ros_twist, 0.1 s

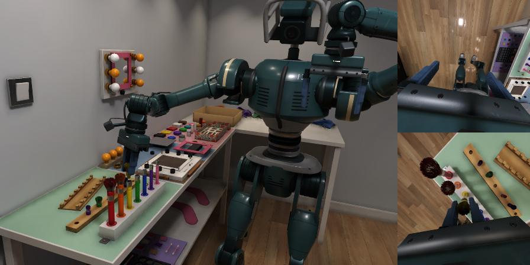R 499 -368 175, 20 -5 -98, -30 -95 -1, 26. L 379 173 438, 0 0 -100, 0 -100 0, 110. Base. Camera 1166 226 556, -85 -45 -27, -48 88 5

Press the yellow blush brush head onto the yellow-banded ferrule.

right_twist: {linear: {x: -0.005, y: 0.002, z: -0.041}, angular: {x: 0.00, y: 0.00, z: 0.00}}
right_gripper: {position: 0.000}
left_twist: {linear: {x: 0.000, y: 0.000, z: 0.000}, angular: {x: 0.00, y: 0.00, z: 0.00}}
left_gripper: {position: 0.110}
cmd_vel: {linear: {x: 0.000, y: 0.000}, angular: {z: 0.00}}
